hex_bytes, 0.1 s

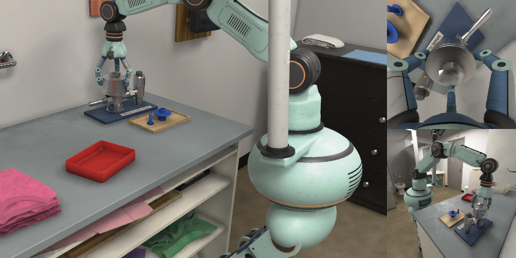R -261 475 1529, 0 100 -1, -87 1 50, 84, tips 0 -54 147, 44 26 147, -39 22 146. Base. Camera 607, 3 39 92, 100 -7 0

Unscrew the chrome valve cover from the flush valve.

800800800800800800871800800800800800800800800800800800800
